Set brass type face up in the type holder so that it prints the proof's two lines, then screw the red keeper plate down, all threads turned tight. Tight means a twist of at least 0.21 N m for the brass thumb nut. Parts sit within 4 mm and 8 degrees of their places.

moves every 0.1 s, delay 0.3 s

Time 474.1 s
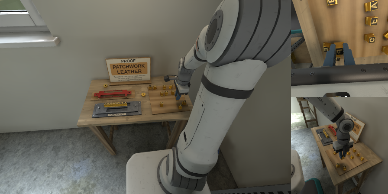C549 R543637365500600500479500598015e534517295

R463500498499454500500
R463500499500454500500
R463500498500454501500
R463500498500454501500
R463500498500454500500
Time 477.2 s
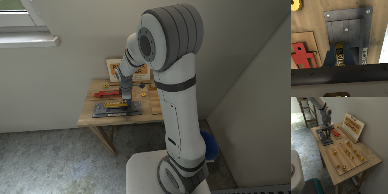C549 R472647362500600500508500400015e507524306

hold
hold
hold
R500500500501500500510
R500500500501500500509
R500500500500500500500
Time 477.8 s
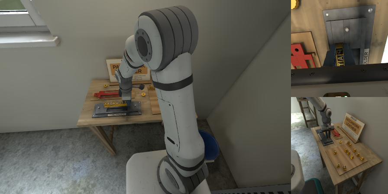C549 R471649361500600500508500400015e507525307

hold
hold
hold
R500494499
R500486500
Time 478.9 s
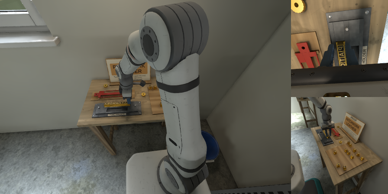C549 R477640365500600500501500400024e512522303

R555502529500516499500
R555502529500516499500
R555502530500516499500
R555502530500517500500
R555501530501517499500
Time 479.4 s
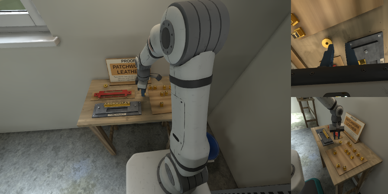C549 R500640377500600500478500402024e521523309

R555501530501516499500
R554501529500516499500
R551502528500515500500
R542504523500513500500
R529506516500509499500
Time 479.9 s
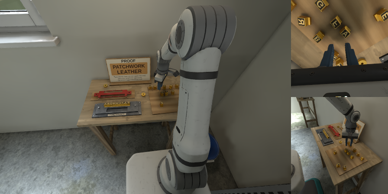C549 R527641392500600500451500413024e531527319

R516507509500505499500
hold
R502501500
hold
hold
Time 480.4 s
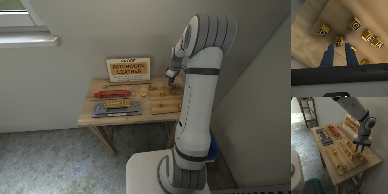C549 R543643401500600499437499422024e536532325

R499506500
R498511500
R498515500
R499514500
R499509500
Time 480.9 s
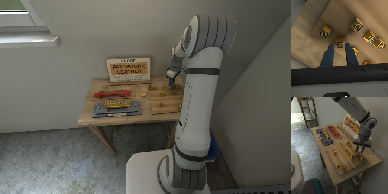C549 R543645401500600500437500422024e536532326

hold
hold
hold
R501500500500501500476
hold
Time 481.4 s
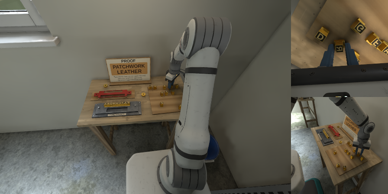C549 R542649401500600500437500422024e536534328

hold
hold
R500498500
R500492500
R500484500
R499476499
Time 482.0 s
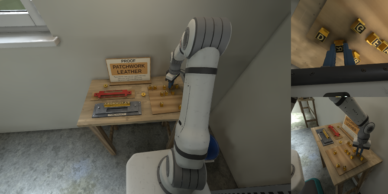C549 R542649401500600500437500423015e536534328

R497473498501501500500
R485476492500510500500
R470481485500521500500
R454489477500531500500
R444495472500538501500
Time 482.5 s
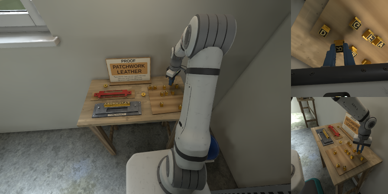C549 R542640401500600500436500423015e535530322

R439500469500541501500
R438501468500542501500
R439500468500543501500
R439500468500543501500
R438500469500543501500
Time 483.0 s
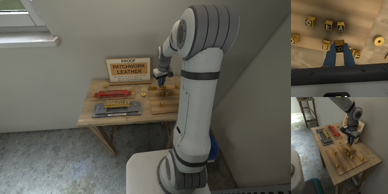C549 R517637388501600500404501472015e525524312

R438500469500542501500
R438500469500543502500
R438500469499543502500
R438500468499543501500
R438500469499542501500
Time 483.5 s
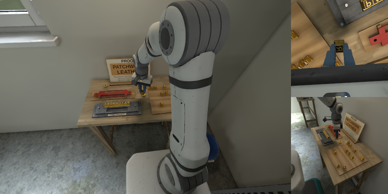C549 R487637372501600501410501543015e515521304

R438500469500542501500
R440501470500541501500
R449507475500535501500
R460514481500526501500
R476521490500515501500
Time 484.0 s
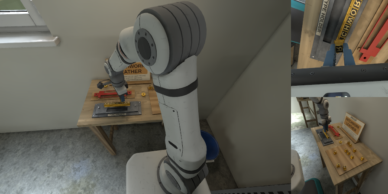C549 R457637357501600500462500592015e503523300

R488523496
R496515500
R499506500
hold
hold
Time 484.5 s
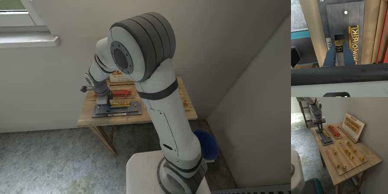C549 R442645350500600500493500600015e495527302

hold
R499500500
R498502501
R498504501
R498506501
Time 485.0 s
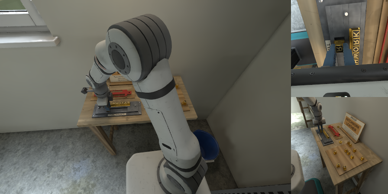C549 R442646350500600500492500600015e494527302

R498508500
R498509499
R498506499
hold
R499500500
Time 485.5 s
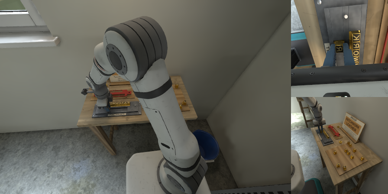C549 R441649350500600500492500600015e492528304

hold
hold
R499500500500500500510
R499500500500500500509
hold
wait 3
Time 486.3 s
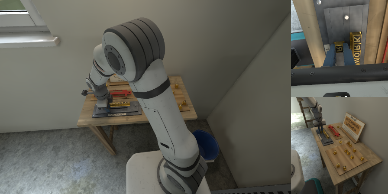C549 R441650350501600500492500600020e492529304

R500495500
R500486500
R506478501
R518474502
R534479504500499500500
R548489506
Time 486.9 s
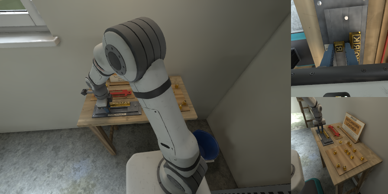C549 R441646350500600500492500600024e494527302

R557499508500498500500
R561502508
R563501508500498500500
R563501508
R563501508500498499500
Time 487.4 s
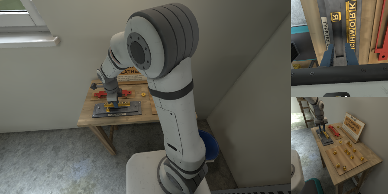C549 R461640353500600500490500600024e508521298

R563501508
R563501508500498499500
R563501509500498499500
R562502508
R559501508500499499500
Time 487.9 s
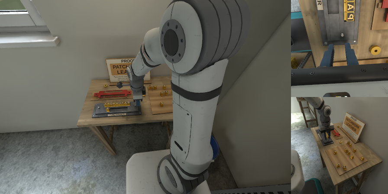C549 R492641357499600500488500599024e521518295

R550503506500499499500
R535507505
R519508503500499499500
R508504502
hold
